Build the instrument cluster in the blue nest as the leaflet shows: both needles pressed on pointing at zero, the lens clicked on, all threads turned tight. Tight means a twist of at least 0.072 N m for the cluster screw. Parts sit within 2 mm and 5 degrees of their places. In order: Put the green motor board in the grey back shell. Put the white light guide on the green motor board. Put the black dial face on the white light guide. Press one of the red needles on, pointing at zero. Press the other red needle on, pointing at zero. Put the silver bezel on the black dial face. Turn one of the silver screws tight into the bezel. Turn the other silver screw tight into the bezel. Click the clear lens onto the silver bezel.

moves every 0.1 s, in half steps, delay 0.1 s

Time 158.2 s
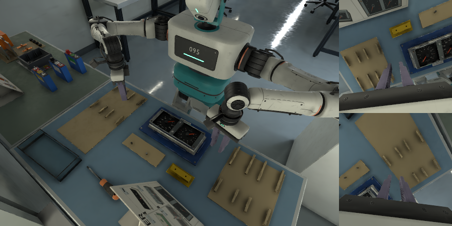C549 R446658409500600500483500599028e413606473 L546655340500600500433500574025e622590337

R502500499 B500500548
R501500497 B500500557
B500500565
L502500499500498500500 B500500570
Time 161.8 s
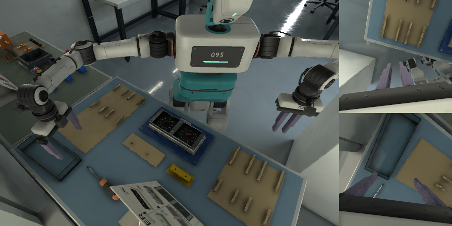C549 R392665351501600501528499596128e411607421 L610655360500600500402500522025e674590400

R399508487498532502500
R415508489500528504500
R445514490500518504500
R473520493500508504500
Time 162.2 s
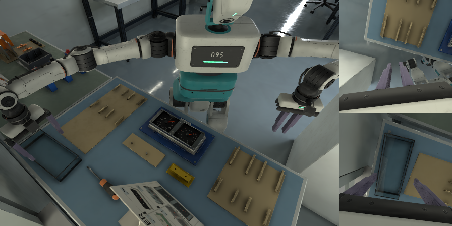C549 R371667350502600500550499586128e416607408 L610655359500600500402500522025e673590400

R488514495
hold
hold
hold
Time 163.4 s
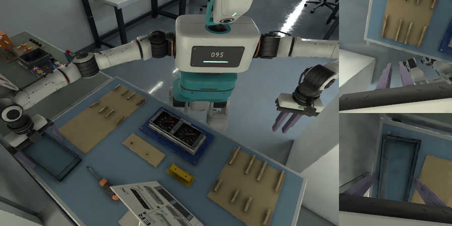C549 R370681348499600499553501585128e416612408 L610655360500600500402500522025e673590400

R500514500
hold
hold
R500498500500500500472
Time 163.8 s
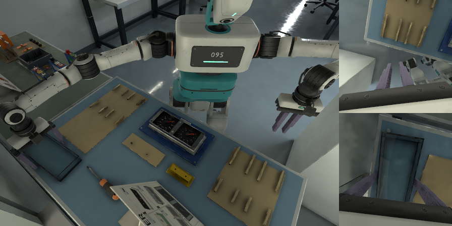C549 R370683348499600499553501585128e416613408 L610655360500600500402500522025e673590400

hold
hold
hold
hold
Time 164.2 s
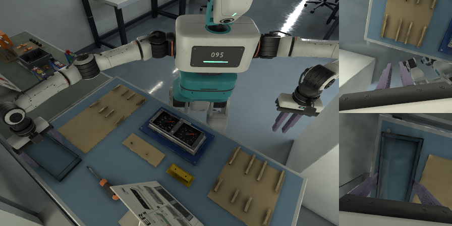C549 R370683348499600499553501585112e416613408 L610655360500600500402500522025e673590400

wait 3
R500478500
R500456500
R500440500
R504434500
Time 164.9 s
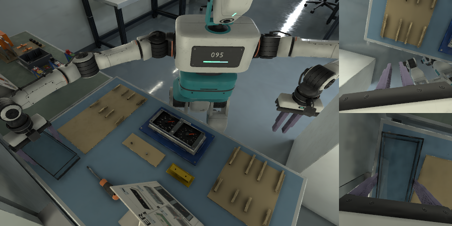C549 R370675348499600499553501585112e415610409 L610655360500600500402500522025e673590400

R514436503500492500500
R527444507500482500500
R553464512500464500500e481488550 Le500500500
R581482516500450500500
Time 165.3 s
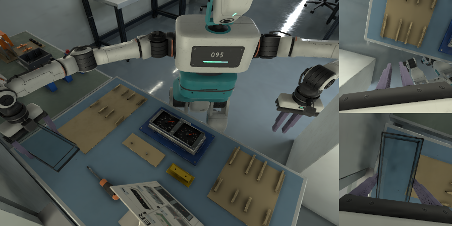C549 R374664349499600499543502590112e414607412 L610655359500600500402500522025e673590400

R598494522502440498500
R608498525502432496500
R612502526502428496500
R614500526502428498500
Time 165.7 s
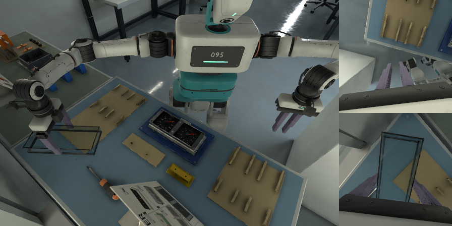C549 R396663354498600499496501600112e410607427 L610655359500600500402500522025e673590400

R614500524502428498500
R614500524502428496500
R614500524502430496500
R614500526500430498500
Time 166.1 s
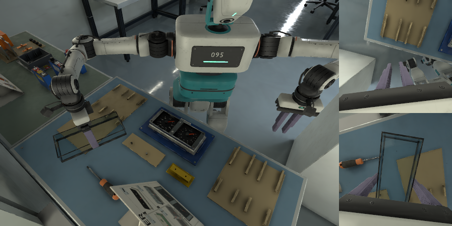C549 R424663360499600499438500579112e409606433 L610655360500600500402500522025e673590400

R614500524500428498500
R614500524502428498500
R612500524502428498500
R612500524502428498500e507498454 Le500502500
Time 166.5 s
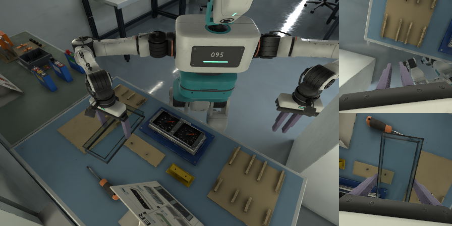C549 R449663365499600499406499534112e410607428 L610655359500600500402500522025e673590400

R614500524502428498500
R614498524500428498500
R614500524500430498500
R612500524500430498500
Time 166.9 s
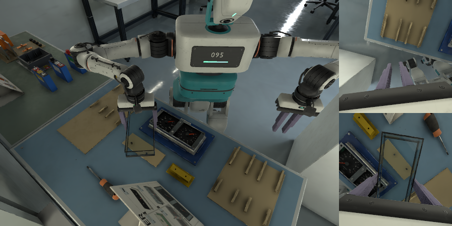C549 R475663371499600499402499479112e414607413 L610655360500600500402500522025e673590400

R612500524502428498500
R612500524502430498500e557498399
R602502523500436498500
R588506521500444500500
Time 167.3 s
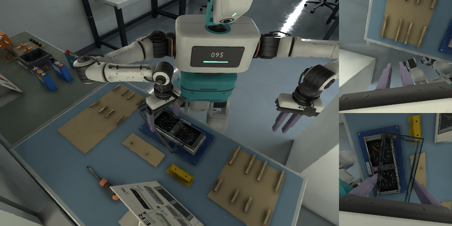C549 R499663376499600500427499432112e426607391 L610655359500600500402500522025e673590400

R559514514500462498500
R528524505500482498500
R508520501
R502508500
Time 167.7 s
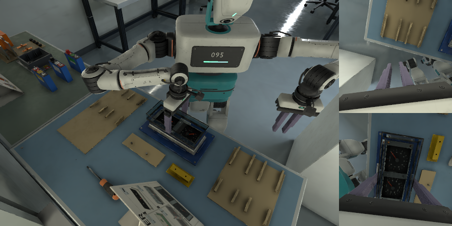C549 R507667378500600500441500419112e433610383 L610655360500600500402500522025e673590400

hold
hold
hold
R500502500
R500508500
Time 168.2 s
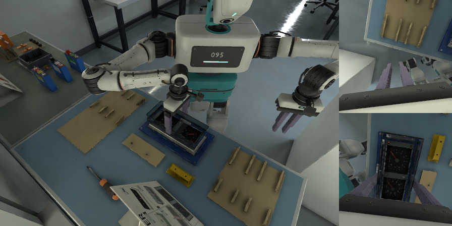C549 R507668378500600500440500420112e433610384 L610655360500600500402500522025e673590400

R500510502
R498510500
R500508500
R500508500
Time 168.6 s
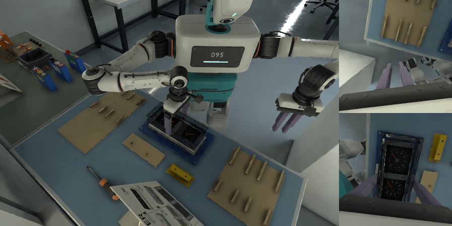C549 R507670378500600500440500420112e433611384 L610655360500600500402500522025e674590400

R500510500
R500510500
R500510500
R500510500
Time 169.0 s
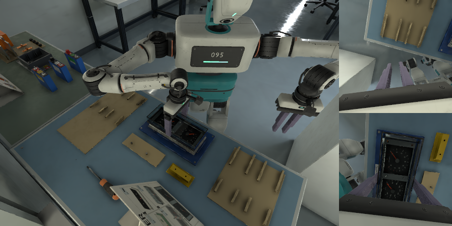C549 R507672378500600500440500420112e433612384 L610655360500600500402500522025e674590400

R500510500
R500508500
R500508500
R500510500
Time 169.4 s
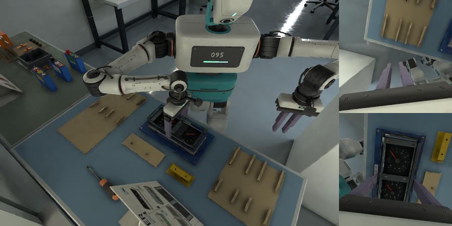C549 R507674378500600500440500420112e433614384 L610655360500600500402500522025e674590400

R500512500
R500510500
R500508500
R500510500
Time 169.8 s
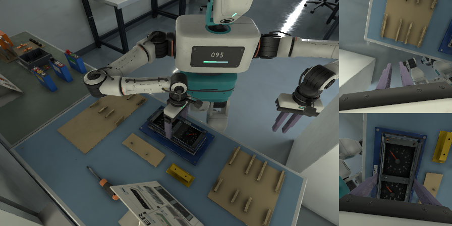C549 R507677378500600500441500420112e433615385 L610655360500600500402500522025e674590400

R500510500
R498508500
R498508500
R498496498
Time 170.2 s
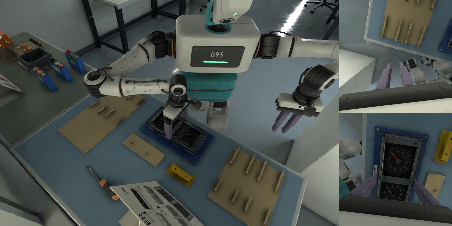C549 R507678378500600501441501419112e432616385 L610655360500600500402500522025e674590400

hold
hold
hold
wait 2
R498504498
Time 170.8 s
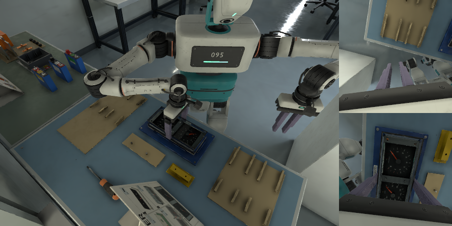C549 R507678378500600500441500420112e432616385 L610655360500600500402500522025e674590400

R498510500
R498512498
R498516498
R498518498
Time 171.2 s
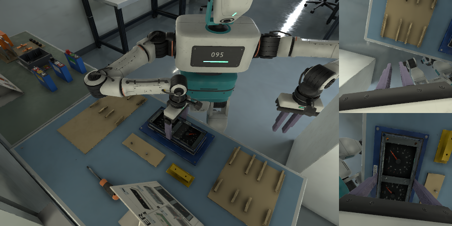C549 R507678378500600501441501419112e432616385 L610655360500600500402500522025e673590400

R498516498
R496506498
R496498498
R498496498
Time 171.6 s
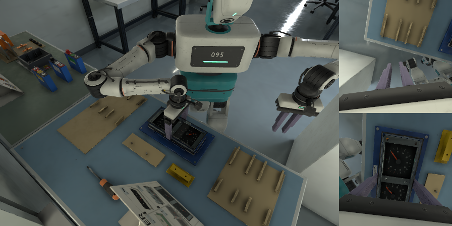C549 R507679378500600501441501419112e432616385 L610656360500600500402500522025e674591400

hold
hold
hold
R500500500500500500500
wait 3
R500500500500500500516
hold
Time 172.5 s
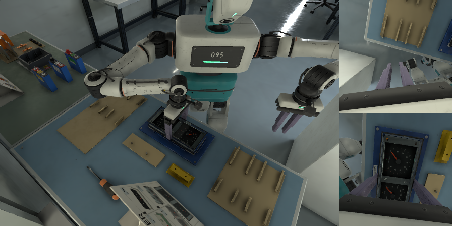C549 R507679378500600501441501419112e433616385 L610655360500600500402500522025e673590400

hold
hold
hold
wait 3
R498476500498500500500
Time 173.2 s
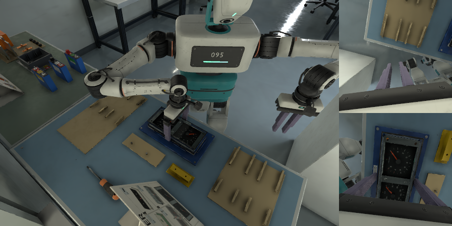C549 R507679378500600501441501419128e433616385 L610655360500600500402500522025e673590400

R496448500
R494434499
R488430499
R464432494
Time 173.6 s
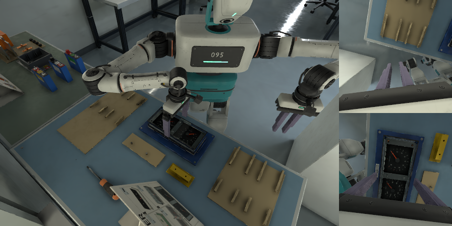C549 R507669378500600500441500419128e432611385 L610655360500600500402500522025e673590400

R437440489
R413454487
R399468483
R401474484
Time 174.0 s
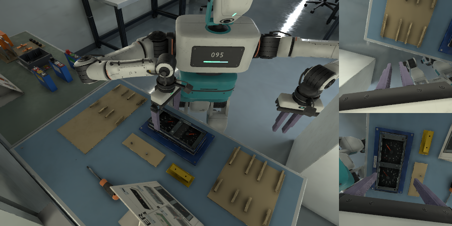C549 R494656376501600500441500419128e423606396 L610655360500600500402500522025e674590400

R413478487
R437484491
R460490494
R480496496
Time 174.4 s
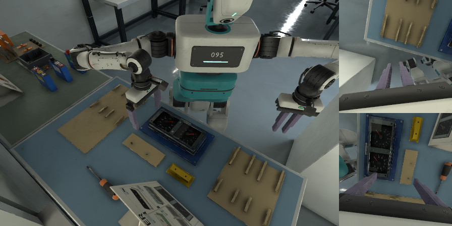C549 R474650373501600500441501419128e413605414 L610655360500600500402500522025e674590400

hold
hold
R500500500
hold
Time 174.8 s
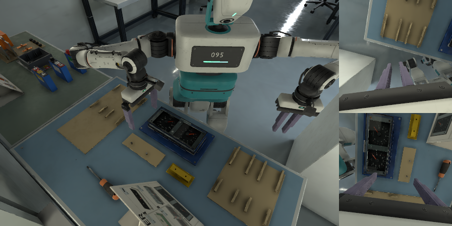C549 R472650373500600500441500419128e413605414 L610655360500600500402500522025e674590400

hold
hold
hold
hold
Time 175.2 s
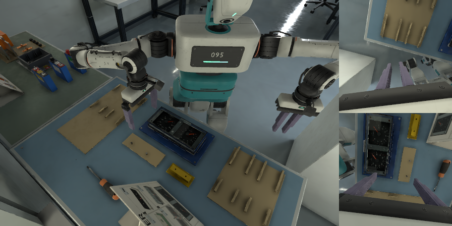C549 R472650373500600500441500419128e413605414 L610655360500600500402500522025e673590400

hold
hold
hold
hold
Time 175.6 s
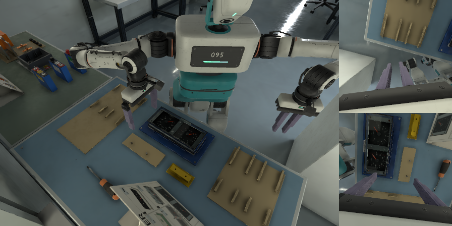C549 R472650373500600500441500419128e413605414 L610655360500600500402500522025e673590400

done
